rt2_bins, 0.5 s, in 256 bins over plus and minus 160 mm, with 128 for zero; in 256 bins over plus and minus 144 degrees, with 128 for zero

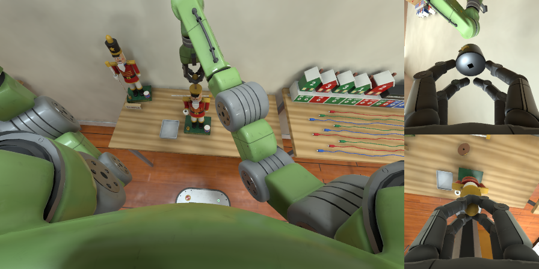R 570 73 424, 1 -3 -100, 19 -98 3, 0, tips 19 -3 146, 18 3 145, -18 4 146, -18 -2 146. L 433 235 830, 74 -61 -30, 58 79 -20, 51, tips 18 32 147, 18 -36 147, -18 -11 142, -18 11 142. Base. Camera 95 7 888, 43 3 -90, 8 -100 0

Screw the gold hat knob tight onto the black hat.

0 128 128 129 128 128 128 200 128 106 133 128 156 135 128 156 136 128 99 136 128 128 128 128 128 128 180 128 128 128 128 128 128 128 128 128 128 128 128 128 128 128
